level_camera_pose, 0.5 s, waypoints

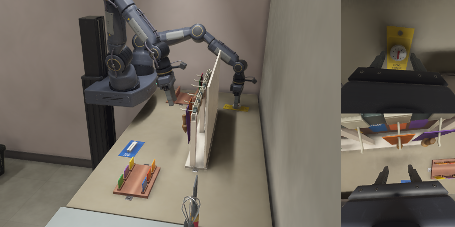R 7 495 1281, 25 97 -5, -20 0 -98, 54. L 391 684 1726, 0 100 0, -34 0 -94, 70. Base. Camera 717, 0 40 92, 100 0 0
R502624570525597495480500402054 L598671682500600500466500406070 B500500500

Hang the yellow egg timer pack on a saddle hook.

L598675682500600500466500406066
